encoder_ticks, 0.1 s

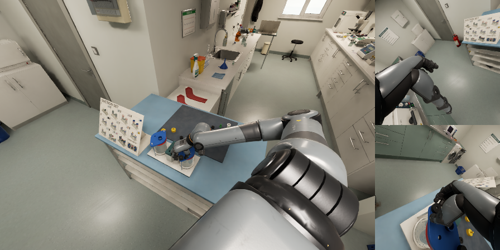R joints 12 77 -48 116 70 -28 -16, 457 -273 165, 1 -1 -100, 63 78 -1, 32, tips 17 22 124, 26 71 125, 6 71 125, -13 40 66. L joints -24 71 65 127 90 -97 16, 372 481 600, 0 0 -100, -100 0 0, 96, tips 17 13 122, 29 -106 123, 6 -107 125, -18 -107 121. Torso joints 928. Base. Head -38 45. Camera 115 -50 826, 56 -44 -71, -62 -79 0
2181,2927,1496,3362,2846,1732,1865,32,17,22,124,26,71,125,6,71,125,-13,40,66,1771,2853,2791,3497,3069,946,2227,96,17,13,122,29,-106,123,6,-107,125,-18,-107,121,928,0,0,2048,1615,2560

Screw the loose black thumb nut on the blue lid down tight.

2270,2917,1482,3293,3149,1621,1474,32,17,22,124,25,71,125,6,71,125,-13,40,66,1771,2853,2791,3498,3070,945,2228,96,17,13,122,29,-106,123,6,-107,125,-18,-107,121,928,0,0,2048,1616,2560
